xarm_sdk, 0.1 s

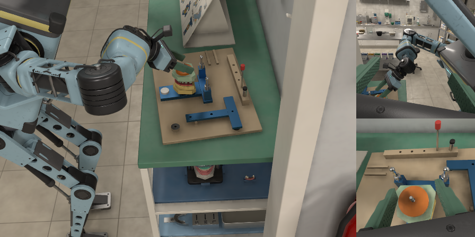R 511 -92 135, 73 26 -63, 34 -94 0, 61. L 372 194 448, -14 -99 -7, -97 15 -18, 110. Camera 514 -1193 990, -3 71 -70, 100 -3 -6
right.set_servo_cartesian([510.9, -91.9, 135.4, 179.6, -50.8, 20.3])
right.set_gripper_position(468)
left.set_servo_cartesian([371.5, 193.7, 448.4, -110.8, -78.7, -167.8])
left.set_gripper_position(850)

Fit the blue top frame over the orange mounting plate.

right.set_servo_cartesian([537.3, -122.1, 151.2, 179.7, -51.5, 16.2])
left.set_servo_cartesian([371.5, 193.2, 448.4, -110.9, -78.7, -167.7])
